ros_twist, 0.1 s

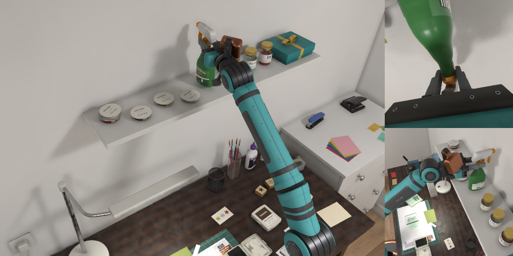R 802 -74 831, 98 -18 7, 18 98 0, 32. Camera -133 634 1449, 62 -43 -66, -56 -83 1

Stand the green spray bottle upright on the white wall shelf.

twist: {linear: {x: 0.004, y: 0.002, z: -0.001}, angular: {x: 0.00, y: 0.00, z: 0.04}}
gripper: {position: 0.022}
